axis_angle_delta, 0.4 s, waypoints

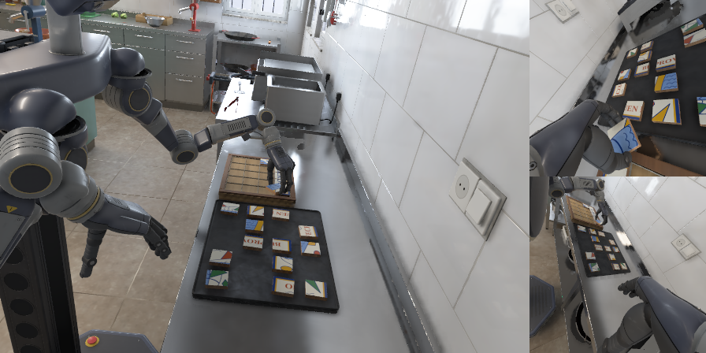R 243 -318 274, 0 0 -100, 74 67 0, 96, tips 15 -12 123, 21 106 124, 4 106 125, -13 107 122, -28 104 102. L 537 370 72, 4 -5 -100, -63 77 -7, 51, tips 15 -13 124, 24 -79 125, 7 -80 126, -10 -43 56, -22 -42 51. Base. Camera 435 -831 715, 4 89 -45, 99 2 12

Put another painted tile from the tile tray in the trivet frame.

right position: 0.0 0.0 0.0
left position: -1.5 12.8 0.0; rotation: -0.05 -0.08 1.00 26.9; gripper: 3.6; thumb: 0.1 -1.4 -0.2; index: 0.0 0.8 -0.1; middle: 0.0 0.8 -0.1; ring: 0.0 0.1 0.0; little: 0.1 0.0 0.0
base: 0.0 0.0 0.0
